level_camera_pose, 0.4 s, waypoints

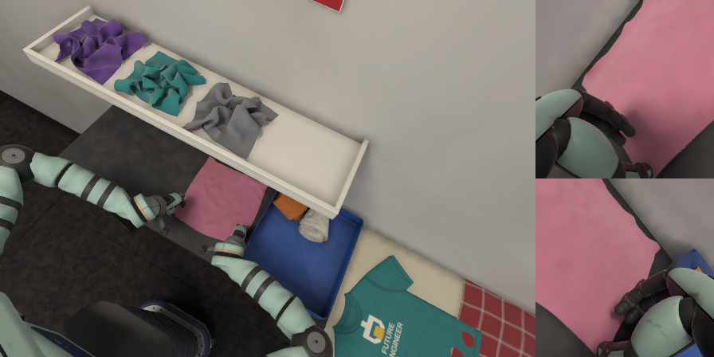R 7 943 247, -2 100 -2, 37 2 93, 30, tips 13 19 104, 18 61 105, 3 63 105. L -199 942 343, -1 100 -2, -54 -2 -84, 29, tips 13 -19 104, 18 -61 105, 3 -62 105. Base. Camera 1776, 10 89 45, 99 -12 0
R502736312498600498537502593030t500500500i500500500m500500500 L450736336499600498446498416029t500500500i500500500m500500500 B500500500

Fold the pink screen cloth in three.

R502741311499600500538500592033t500497501i500501500m500499500 L450741335500600500447500415032t499502500i500499500
